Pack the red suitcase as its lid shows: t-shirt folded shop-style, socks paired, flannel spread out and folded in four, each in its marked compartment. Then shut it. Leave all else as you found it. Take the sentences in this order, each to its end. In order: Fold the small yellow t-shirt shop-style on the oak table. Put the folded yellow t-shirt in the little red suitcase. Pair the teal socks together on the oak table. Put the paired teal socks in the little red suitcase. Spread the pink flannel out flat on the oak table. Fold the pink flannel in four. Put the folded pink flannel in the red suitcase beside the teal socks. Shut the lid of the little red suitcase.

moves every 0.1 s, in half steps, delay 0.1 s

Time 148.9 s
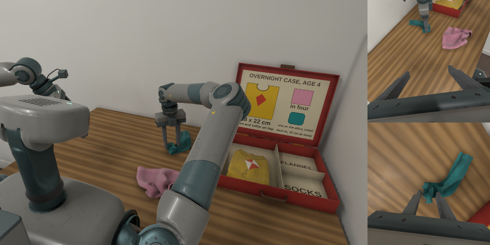C528 R496654475509600503594491532047e538566405 L411618445549585520538499408127e299579410

R466472486502500493505
R465470484502500493500
R468472485
R479480491501500498500
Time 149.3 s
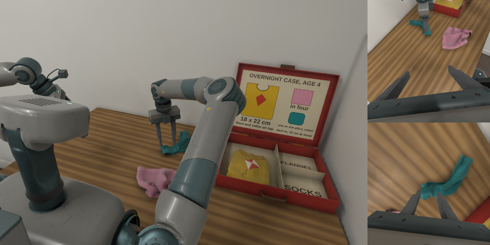C528 R490650473512599504594487532052e534562405 L411618445549585520538499408127e299579410

R490490494
hold
hold
hold
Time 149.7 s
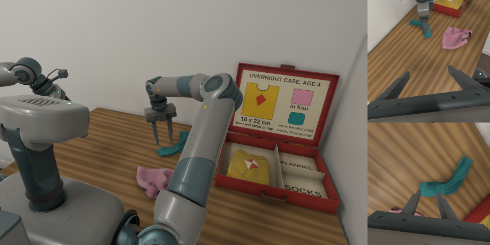C528 R487647472513599505594486532052e532561405 L412618445549585520538499408127e299579410

R498508499499496502500
R493516498499492504504
R491524498497488505500
R491524496497486505500
R491524496497486505500
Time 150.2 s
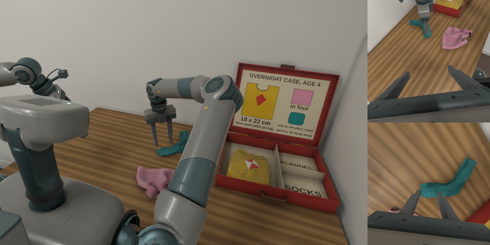C528 R486650472511599504593488535056e533562406 L411618445549585520538499408127e299579410

R491524496498486507504
R491524496499488506500
R491524496499488506500
R493516498499492504500
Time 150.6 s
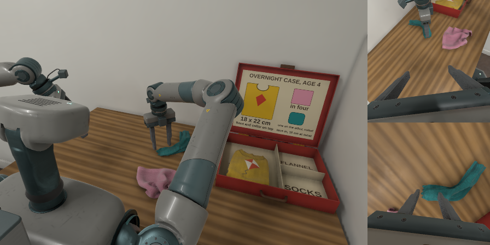C528 R485654472508600503590492543060e534566407 L411618445549585520538499408127e299579410

hold
hold
hold
R506506499
R508512498
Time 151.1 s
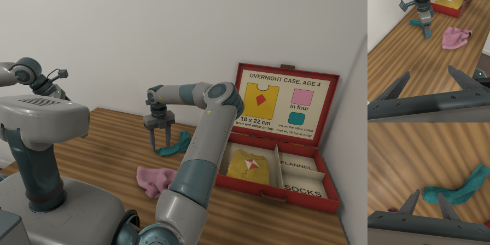C528 R484657472506600503588494546060e535568408 L411618445549585520538499408127e299579410

R510518500
R510518500
R508516498
R503512497
